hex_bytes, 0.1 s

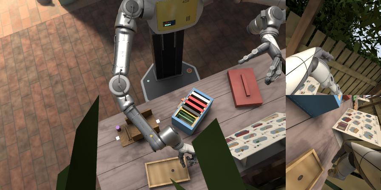R 90 1313 223, -5 73 -68, 95 24 19, 12, tips 15 31 134, 16 71 136, 7 47 80, -11 43 71. L 328 812 477, -74 30 -60, -59 13 79, 104, tips 9 10 133, 25 -112 135, 6 -113 135, -11 -113 131. Base. Camera 1405, -10 90 43, 99 11 0

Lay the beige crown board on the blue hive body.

83A81D84B800800800E2C800800800800800800800800800800800800800800800800800800000800800800800800800800800800800800800800800800
